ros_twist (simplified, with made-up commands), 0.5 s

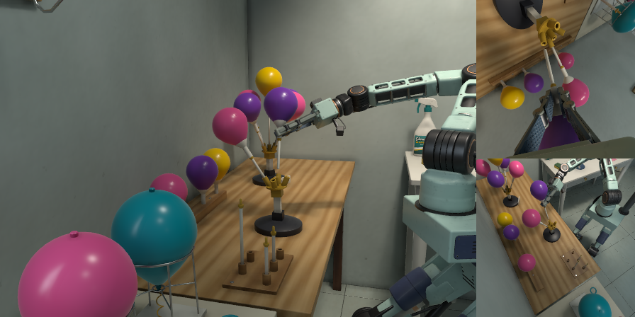R 416 -326 288, 93 16 -35, 1 90 44, 13. Base. Camera 591 1079 517, -2 -98 -22, -100 3 -3

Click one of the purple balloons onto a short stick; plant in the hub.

twist: {linear: {x: -0.002, y: -0.006, z: -0.010}, angular: {x: 0.01, y: 0.02, z: -0.03}}
gripper: {position: 0.000}
cmd_vel: {linear: {x: 0.000, y: 0.000}, angular: {z: 0.000}}
